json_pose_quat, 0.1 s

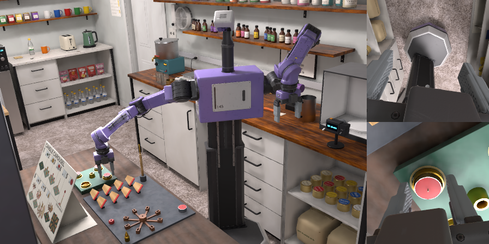R 205 -665 48, -1 0 -100, 22 -97 0, 51. L 424 183 357, 0 0 -100, 25 -97 0, 94. Base. Camera 1908 -370 987, -92 6 -38, 9 99 -7
{"right": {"position": [0.205, -0.665, 0.048], "rotation": [0.001, -0.994, -0.112, 0.004], "gripper": 0.051}, "left": {"position": [0.424, 0.183, 0.357], "rotation": [0.000, -0.992, -0.125, 0.002], "gripper": 0.094}, "base": [0.000, 0.000, 0.000]}

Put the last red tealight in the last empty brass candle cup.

{"right": {"position": [0.205, -0.665, 0.069]}}
